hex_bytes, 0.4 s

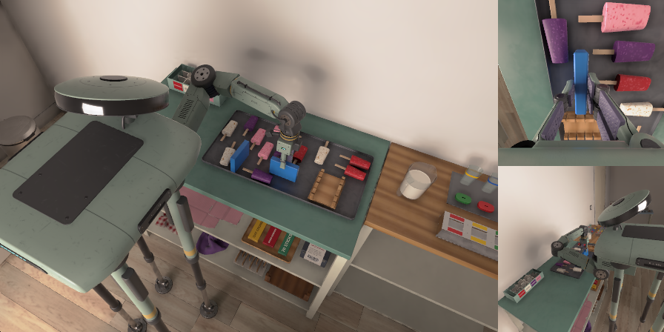R 151 1033 818, 0 100 0, 44 0 90, 21. Base. Camera 1124, 1 79 61, 100 -2 0

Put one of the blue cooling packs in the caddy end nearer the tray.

8A98796A48018038ACE37800800800
